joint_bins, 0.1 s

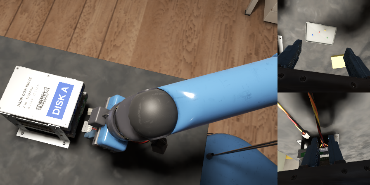R joints -29 10 79 -16 -63 34, 555 -18 61, 50 -1 -87, 1 100 -1, 23. L joints -3 21 87 0 -107 3, 558 194 161, 0 0 -100, 0 100 0, 94. Torso joints 807. Camera 455 127 665, 4 -38 -92, -97 -22 5

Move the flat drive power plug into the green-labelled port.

129 130 122 128 132 128 1 128 128 127 128 128 128 255 128
